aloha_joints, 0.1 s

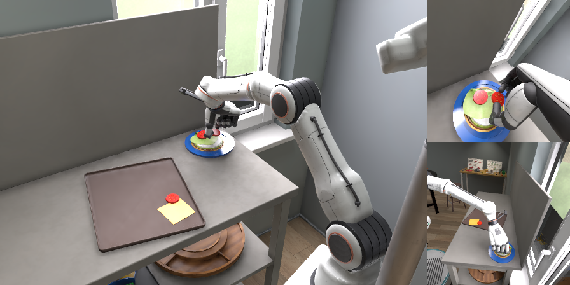R joints 17 42 73 -56 55 74, 771 -311 52, 14 1 -99, 21 -98 2, 18, tips 24 38 154, 24 92 156, 9 62 100, -14 58 89, -30 56 80. Torso joints 475. Camera -138 759 907, 55 -64 -54, -75 -66 2
[0.291, 0.728, 1.276, -0.984, 0.956, 1.290, 0.13, 0.024, 0.038, 0.154, 0.024, 0.092, 0.156, 0.009, 0.062, 0.100, -0.014, 0.058, 0.089, -0.030, 0.056, 0.080, 0.475]

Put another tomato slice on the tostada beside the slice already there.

[0.289, 0.745, 1.291, -0.999, 0.928, 1.332, 0.12, 0.024, 0.038, 0.155, 0.024, 0.091, 0.156, 0.009, 0.062, 0.101, -0.014, 0.058, 0.089, -0.030, 0.056, 0.080, 0.475]
